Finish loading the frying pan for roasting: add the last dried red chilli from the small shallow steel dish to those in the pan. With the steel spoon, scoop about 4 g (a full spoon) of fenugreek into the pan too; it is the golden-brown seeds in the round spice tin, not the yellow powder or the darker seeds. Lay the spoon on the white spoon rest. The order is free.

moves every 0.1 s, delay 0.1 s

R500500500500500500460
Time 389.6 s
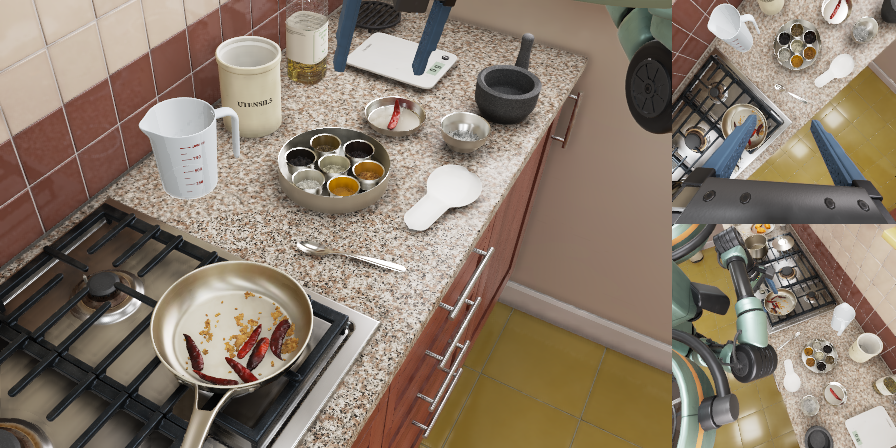C543 R516597422485597520598512516080e570555466

R500502503500500500460
R501505508501501500464
R503510517502502499500
R505516526503502499500
R506522537504502499500e529504510
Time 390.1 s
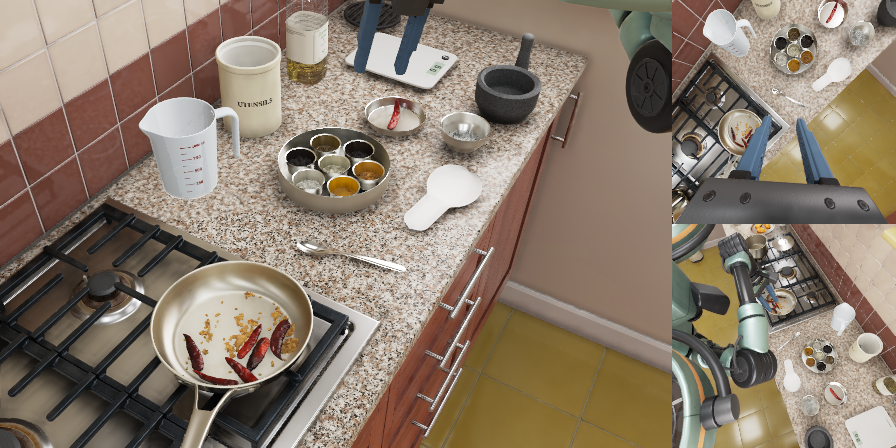C543 R517600427487597522598510515036e573557468

R507527546504503498500e534505510
R508530550505504498500e530514511
R508531550505504499500
R508532550505504499500
R508533550506504498500
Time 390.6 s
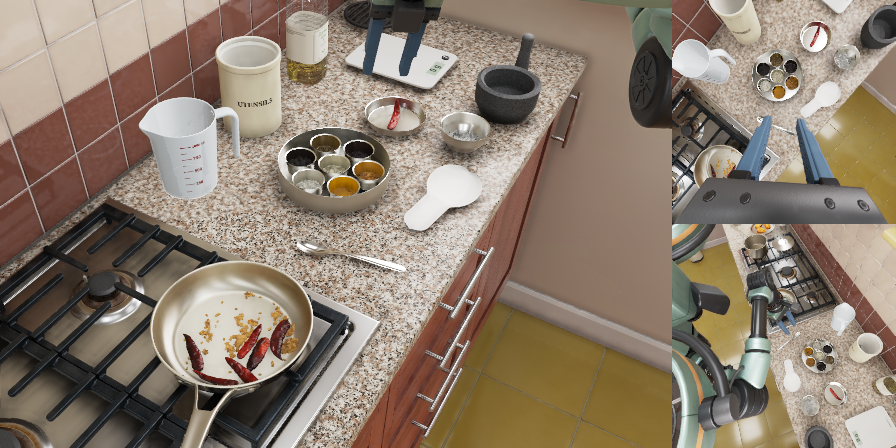C543 R521616453491595531599507509036e588563474

R508533549506504498500
R508534549505504499500
R508534549505503499500
R508534549505503499500
R507535548505503499500
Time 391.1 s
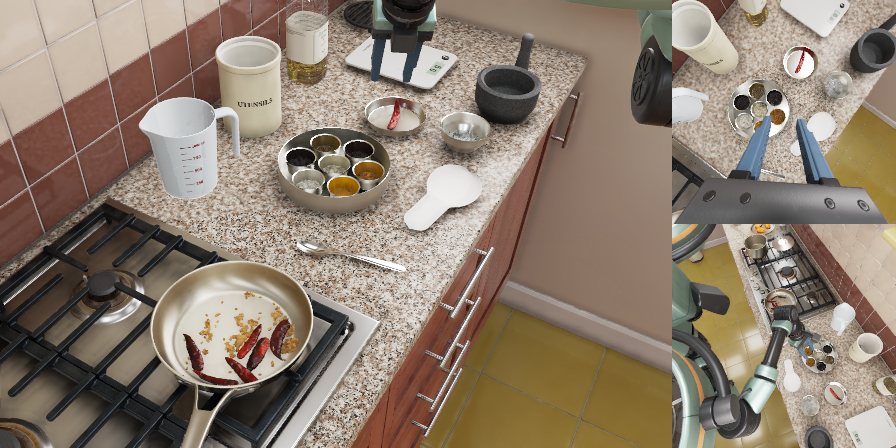C543 R526635480497592540600503503036e600573476

R507535548505503499500
R507535548504503500500
R507535548504503500500
R507534547504503500500
R506535546504502499500
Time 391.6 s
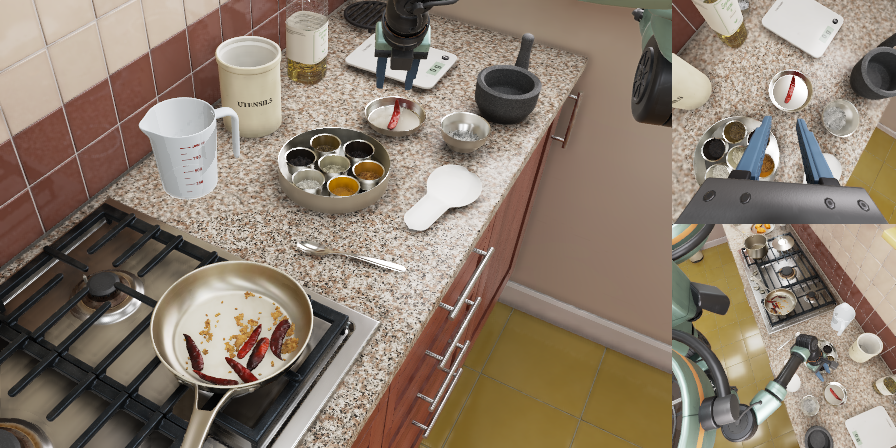C543 R531655507501588547600501497036e604582477

R505533540504502499500
R504529533503502500500
R502522523502501501500
R501515514
R500508507501500500500
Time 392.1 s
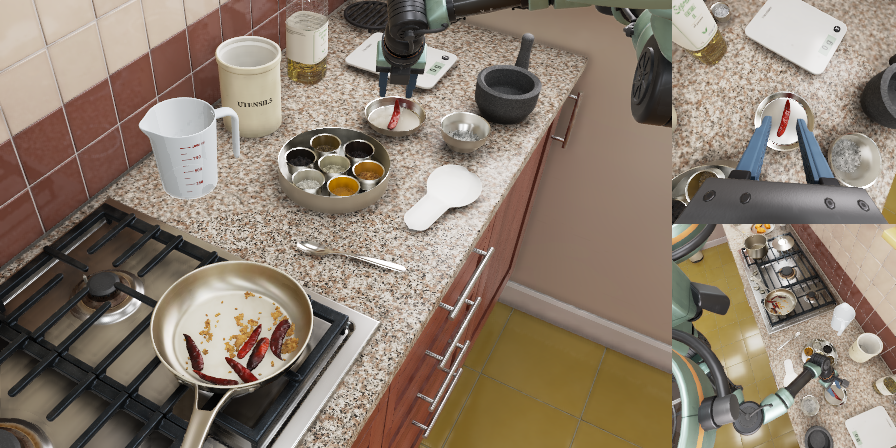C543 R534671525503586551600500494036e602592477

hold
hold
hold
hold
R500504500
R500510499
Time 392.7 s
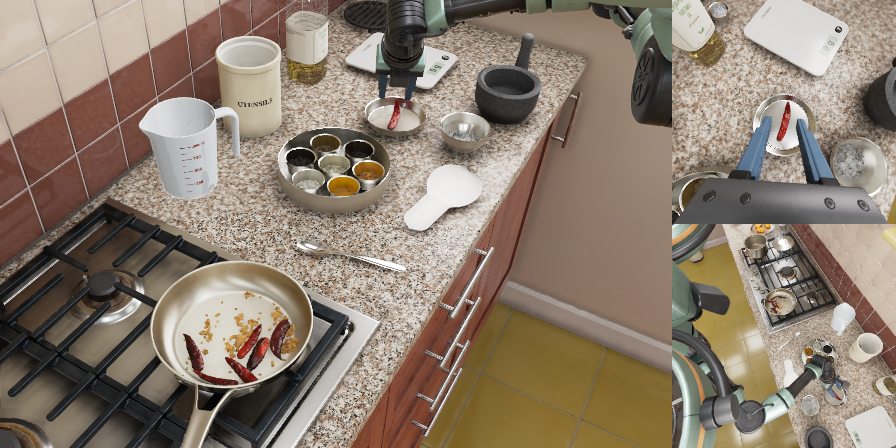C543 R534672526503586551600500494036e601593477

R500518498500501500500
R500523497
R501522498
R501518499
R500513499
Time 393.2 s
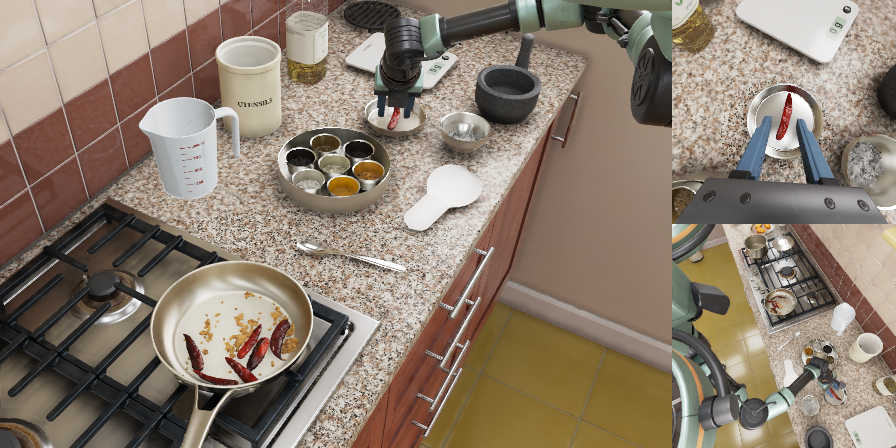C543 R534682525504586551600500493036e599599476

R500510499
hold
R500502500
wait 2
R500502500499500500495
hold
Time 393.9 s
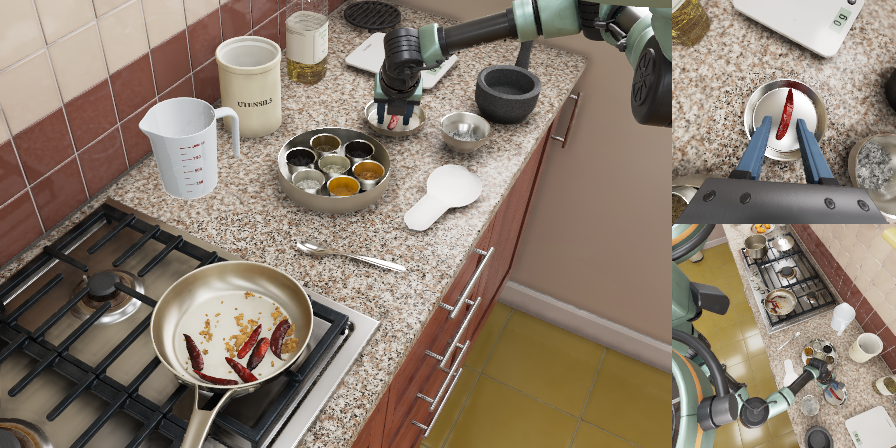C543 R534685525504586551600500493036e599601476

R500502500500500500495
R501502500500500500495
R501502500500500500495
R500502500499500500495
R500502500499500500495
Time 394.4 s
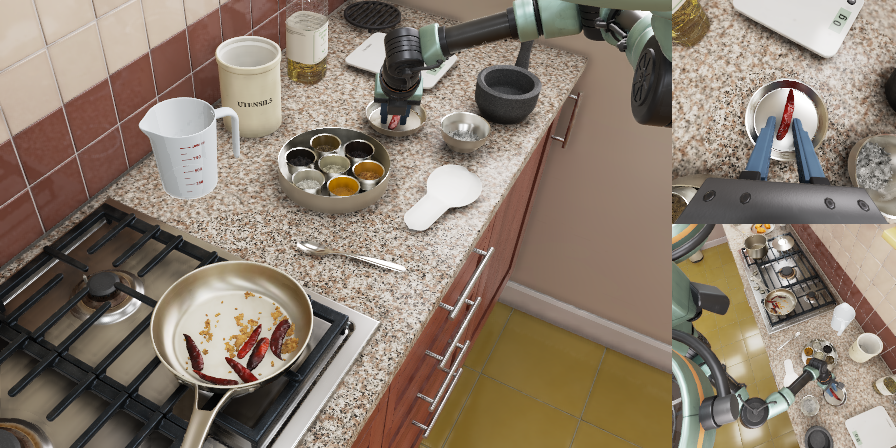C543 R534685525504586552600500493022e599601476

R500502500500500500495
R500502500500500500495
R499502500500500500495
R499502500500500500495
R500502500499500500495
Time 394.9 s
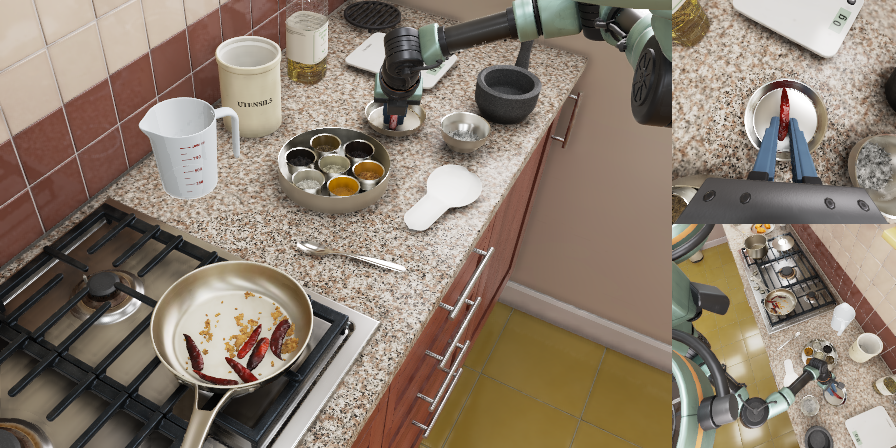C543 R534685525504586552600500492014e599601476

hold
hold
R500502499500500500500
R500502499500500500504
hold
hold
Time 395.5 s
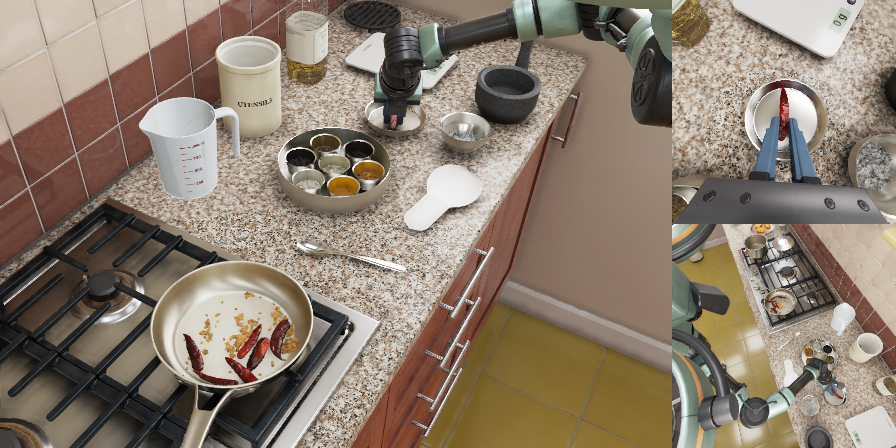C543 R534685525504586551600500492013e599601476

R500497500
R500490499
R499477499
R498467495500499500500
R493460485499497500500
R488458474499495499500
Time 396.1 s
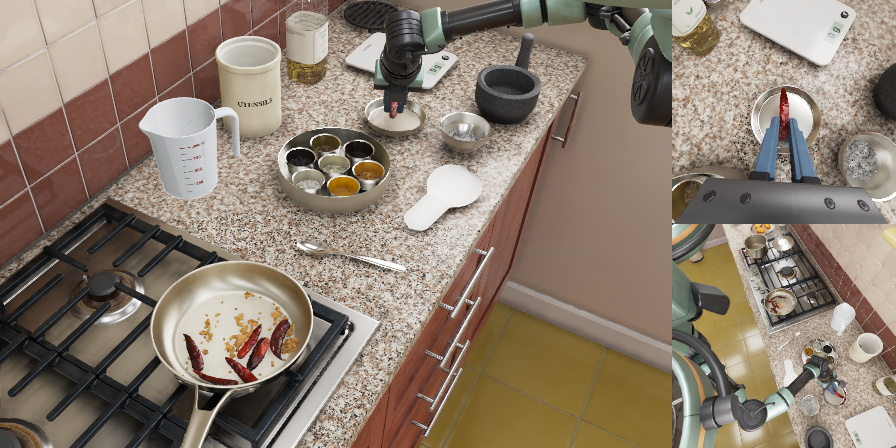C543 R533676524503586551600500493013e601596477

R482467462499491499500
R478479453498487500500
R475489449498485500500
R475497447498484499500
R474500447498483499500
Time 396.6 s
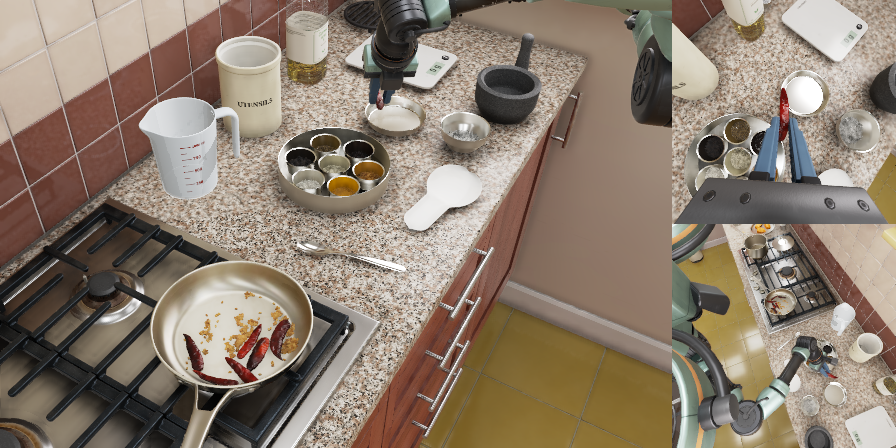C543 R523661502494587549599500513013e600587477

R474501447498483500500
R474501446498484500500e476498500
R474500446499484500500e473498499
R474500446499483500500
R475501446498483500500
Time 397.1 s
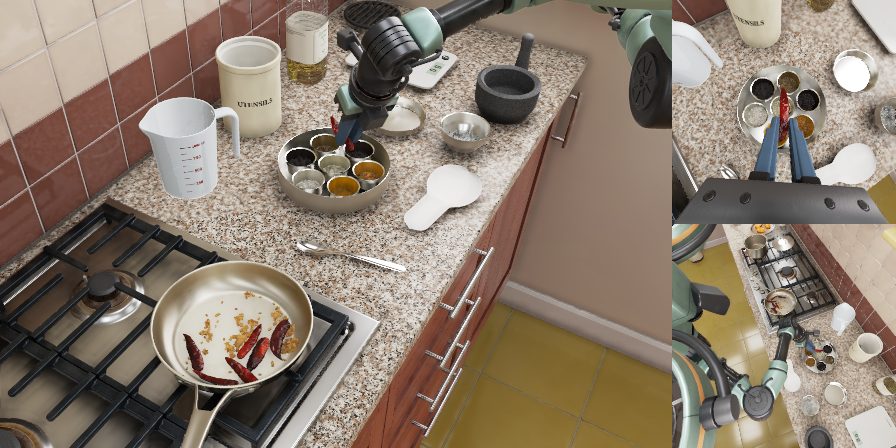C543 R509661472480588543590500543013e587587477

R475500446498484500500
R475500446499485500500
R475500446500485501500
R475500446500486501500
R475500446500488501500
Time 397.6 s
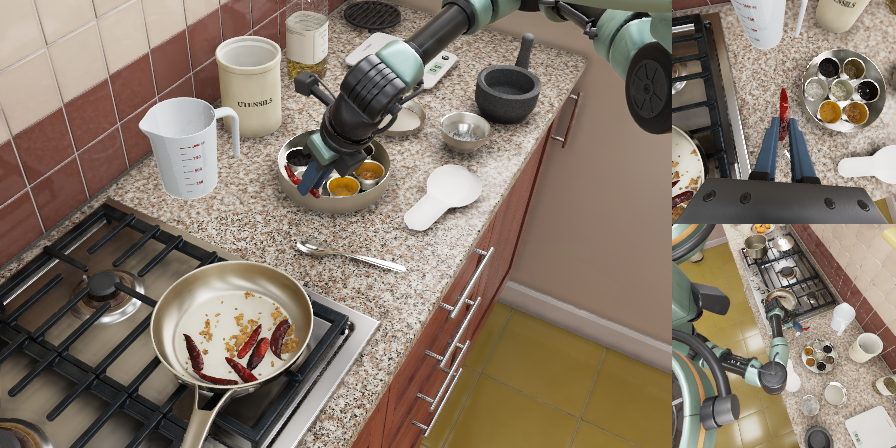C543 R494661442468589533573500568013e568590473

R475500447501489501500
R475500446501489502500
R476500446501489502500
R476502448501489502500
R476506450501489502500
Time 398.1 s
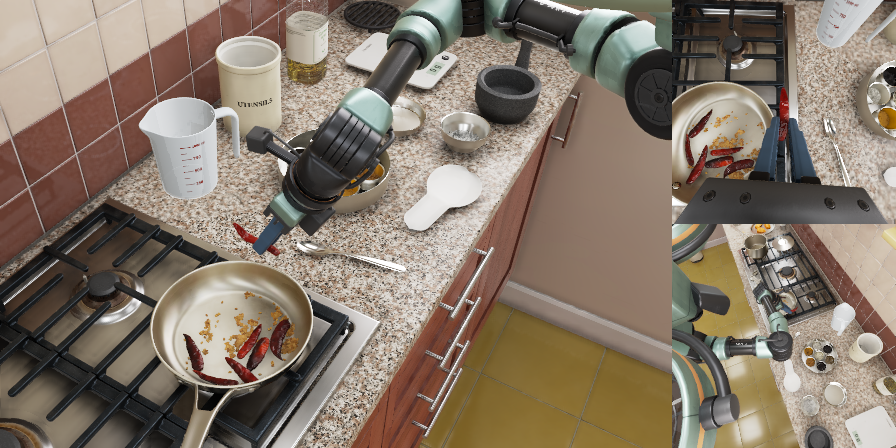C543 R481661412460587527556500583013e545592459

R480514456500490502500
R485522466500492501500
R491524480500495501500e489509482
R496522491e495508490
R499517497
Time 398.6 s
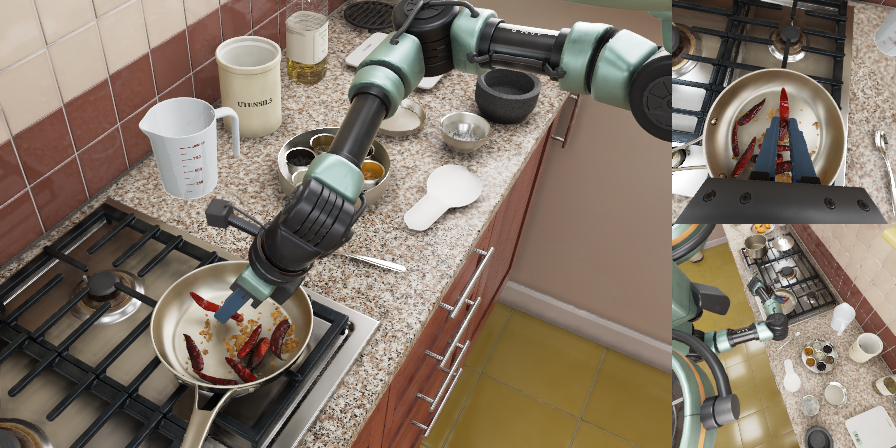C543 R471669391454586522542500591013e532597444

R500513500
R500507501
hold
hold
R501502500500500500515
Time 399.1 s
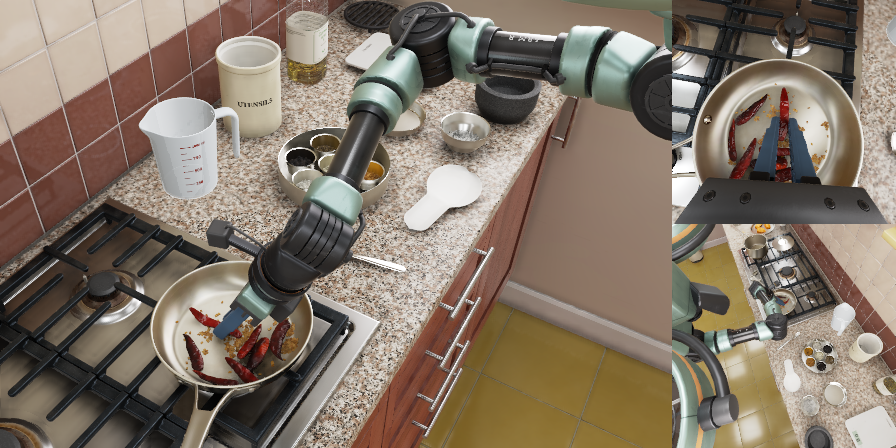C543 R470675391453586521542501591013e532600443

hold
R501502500500500499500
hold
hold
hold
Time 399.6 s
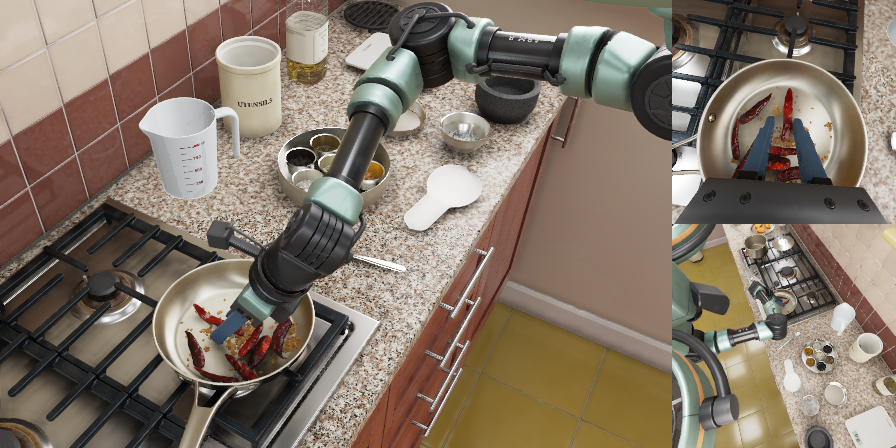C543 R470675390453586521542500591027e532600442

hold
R501497502
R501490502
R502479505
R506472511501499499495
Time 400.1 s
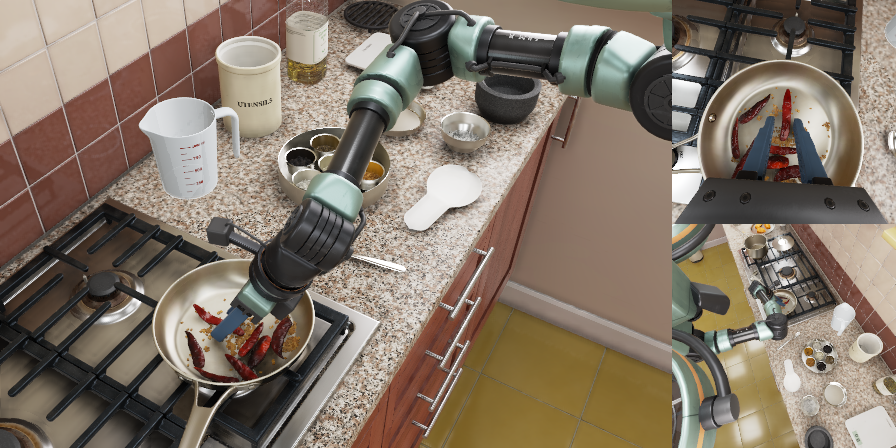C543 R471673391453586521542500591028e532599443

R514474524501498496500
R522480537501496493495
R526488545501494490500
R528496548502494488494
R529500549502494488500
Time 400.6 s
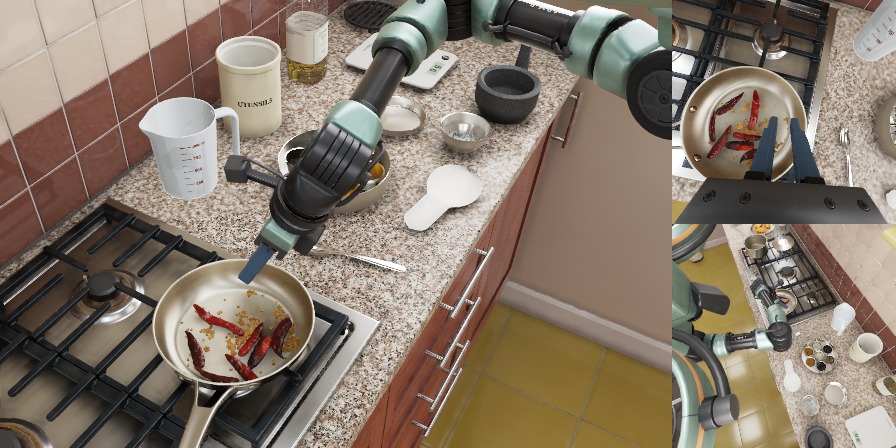C543 R480661406461590520536495593018e543590457

R529501549501493488500
R530501549501493488500
R530501549502493488500
R529501549502493489500
R528500549501494490500
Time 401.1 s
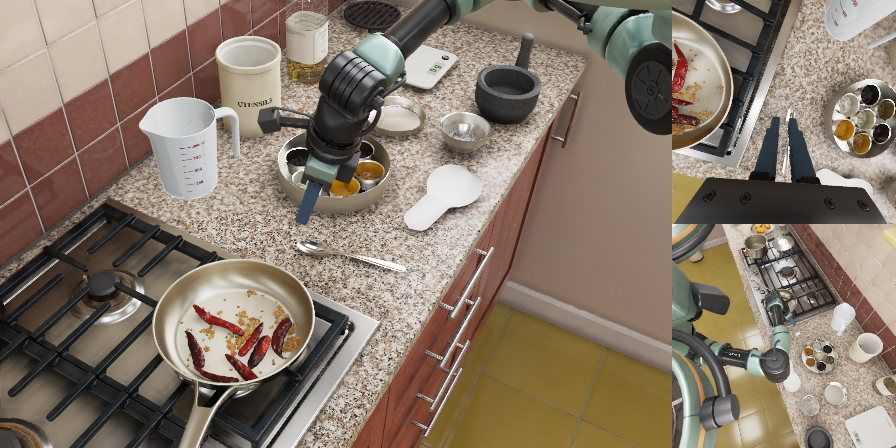C543 R496661433479596519521486597012e564583471

R529500549500495490500
R529502549500495490500
R527505547500494492500
R525510544500495493500
R521516535500497494500
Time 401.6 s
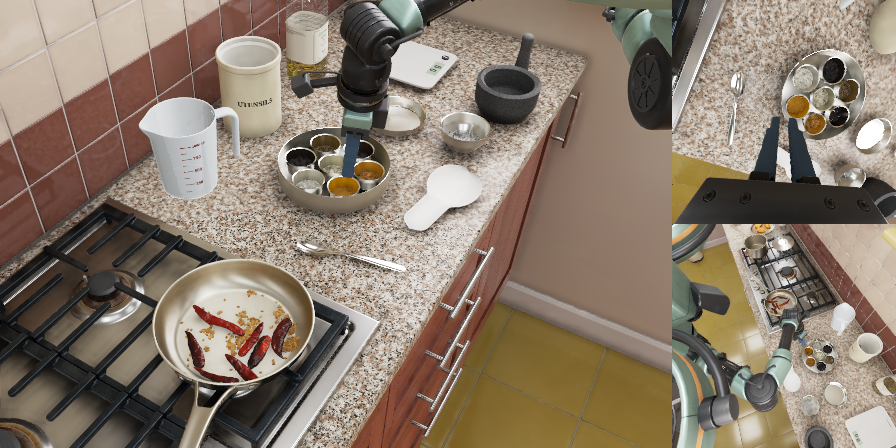C543 R512662460494598517508483598012e583579476

R515519525500498496500
R509516516501498498500
R505510509501499499500
R502505504
hold
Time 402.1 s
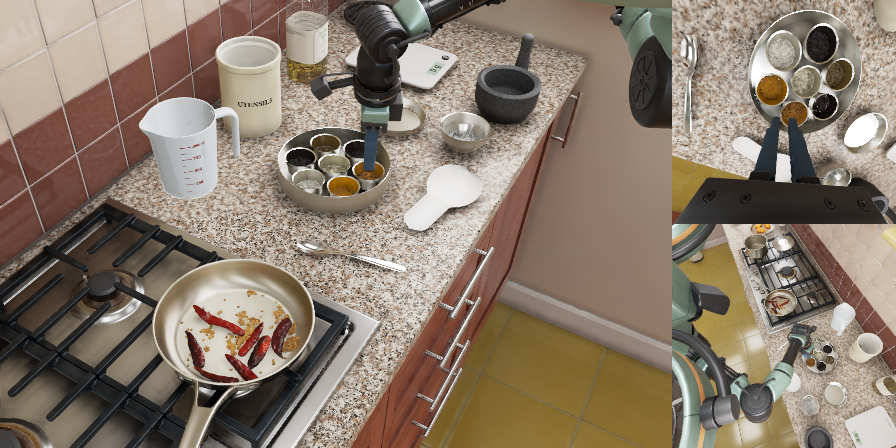C543 R520670473500599517502483598012e589582477

hold
hold
hold
hold
hold
hold
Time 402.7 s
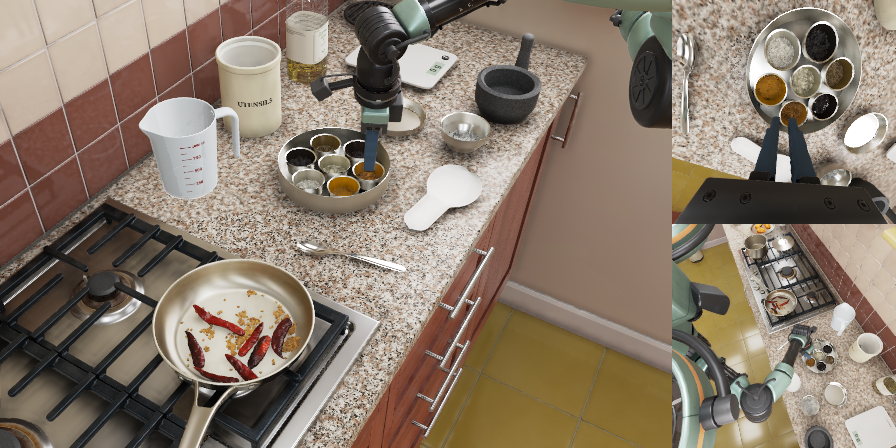C543 R520671473500598517503483598012e589582477

hold
hold
hold
hold
hold
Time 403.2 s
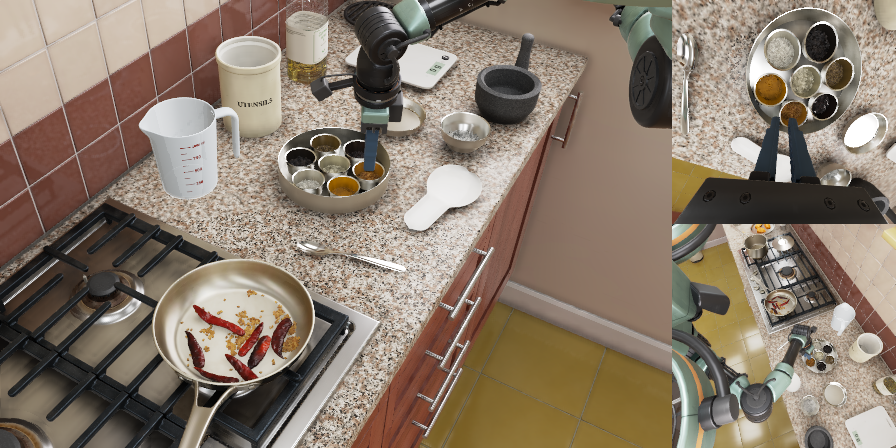C543 R520671473500598517503483598012e589582477

hold
hold
hold
hold
hold
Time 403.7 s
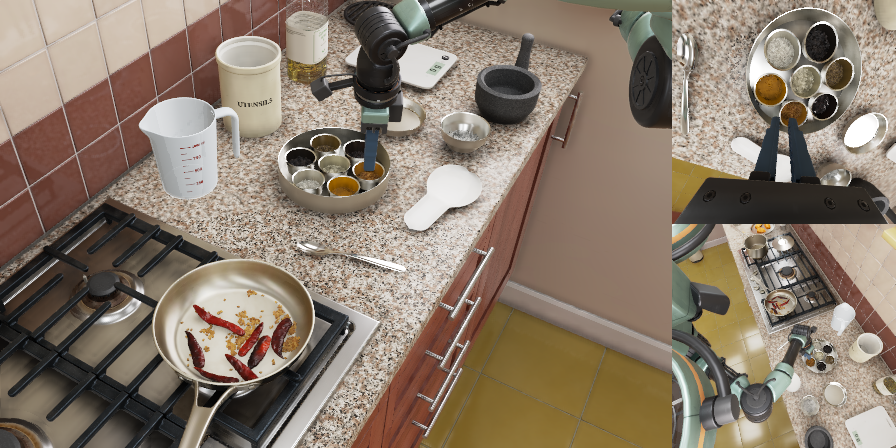C543 R520671473500598517503483598012e589582477

hold
hold
hold
hold
hold
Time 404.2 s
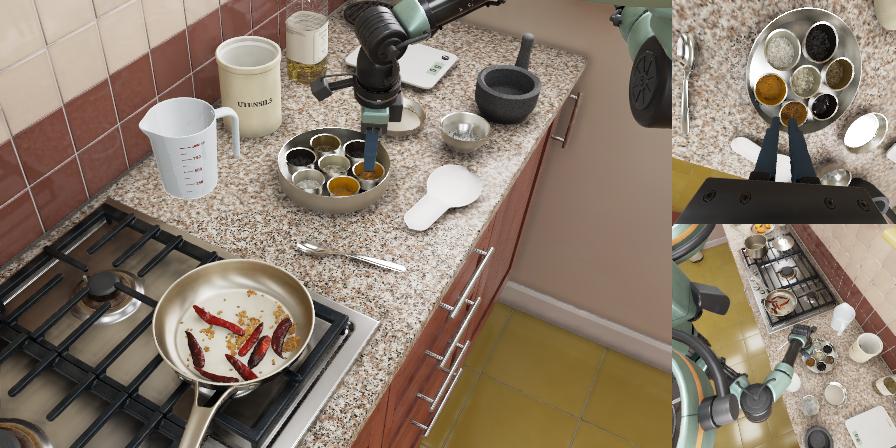C543 R520671473500598517503483598012e589582477

hold
hold
hold
hold
hold
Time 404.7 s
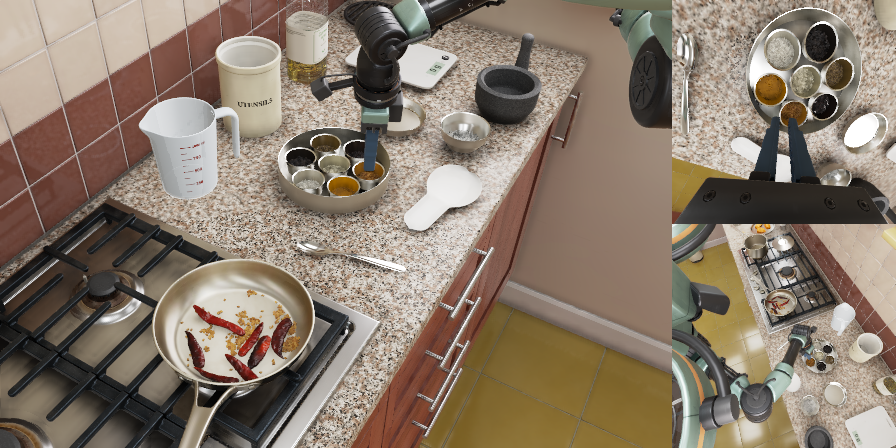C543 R520671473500598517503483598012e589582477

hold
hold
hold
hold
hold
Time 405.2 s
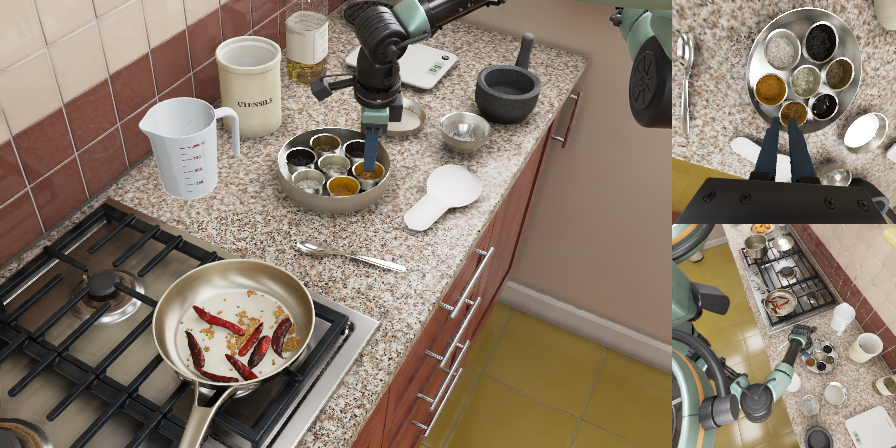C543 R520671473500598517503483598012e589582477

hold
hold
hold
hold
hold
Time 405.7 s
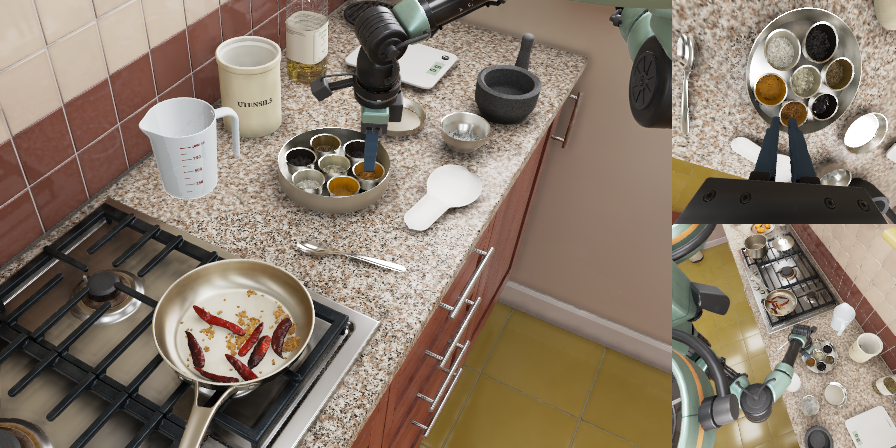C543 R520671473500598517503483598012e589582477

hold
hold
hold
hold
R500506499500499500500
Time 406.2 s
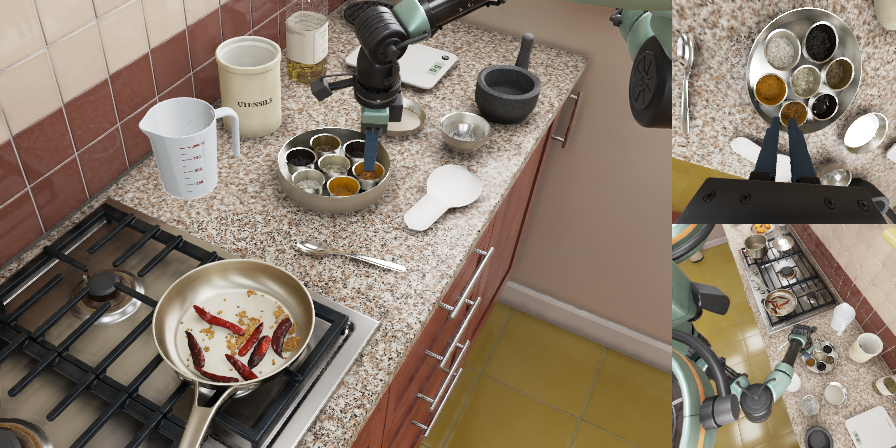C543 R520671473500598517503483598012e589582477

R500511498
R501515498500499500500
R501517499
R500515500
R500513501
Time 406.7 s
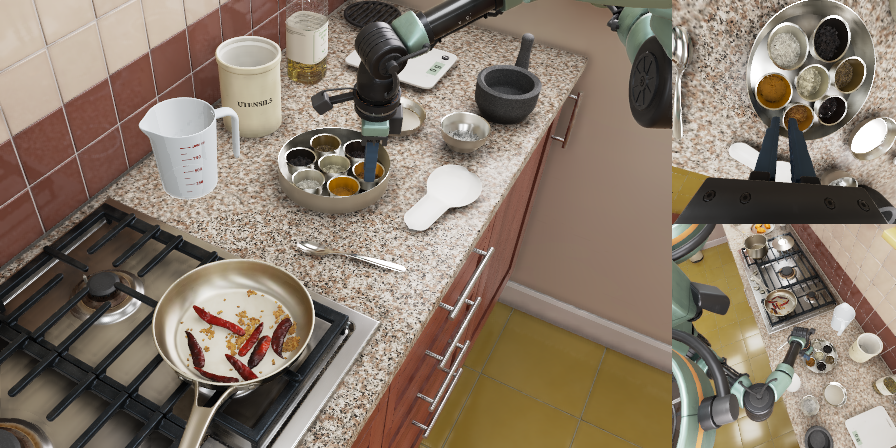C543 R520677473500598517501483598012e588585477

R500510502
R500508501
hold
hold
R500500501
